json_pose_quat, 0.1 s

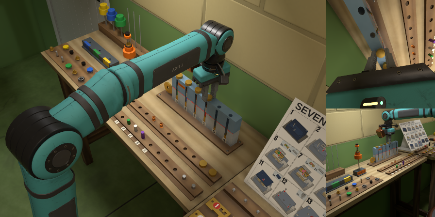R 684 -87 136, 0 0 -100, -92 40 0, 24. Camera -64 -468 885, 57 44 -70, 60 -80 -1
{"arm": {"position": [0.684, -0.087, 0.136], "rotation": [0.000, 0.546, -0.837, 0.000], "gripper": 0.024}}

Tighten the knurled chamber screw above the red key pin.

{"arm": {"rotation": [0.001, 0.544, -0.839, -0.001], "gripper": 0.014}}
